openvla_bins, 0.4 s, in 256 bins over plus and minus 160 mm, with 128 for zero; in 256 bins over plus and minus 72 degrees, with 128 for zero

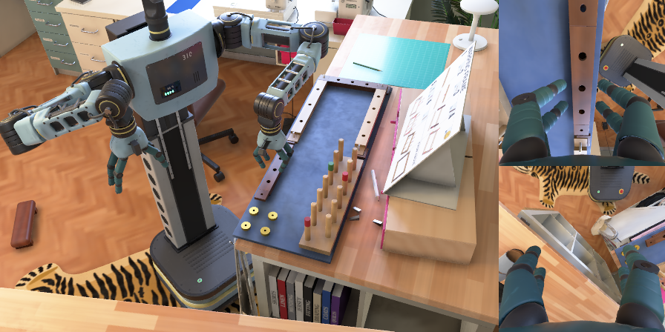R -276 14 1234, 9 72 69, 78 -47 40, 112, tips 19 -66 131, 19 66 131, -19 66 131, -19 -66 131. L 77 -10 1554, 10 72 69, -92 -20 34, 43, tips 19 30 131, 19 -29 131, -19 -30 131, -19 29 131. Base. Camera 2049, -9 -72 -69

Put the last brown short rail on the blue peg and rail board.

128 128 128 128 128 128 255 128 128 128 128 128 128 128 128 128 128 128 128 130 138 141 128 127 129 99 128 128 128 128 128 128 128 128 128 128 128 128 128 128 128
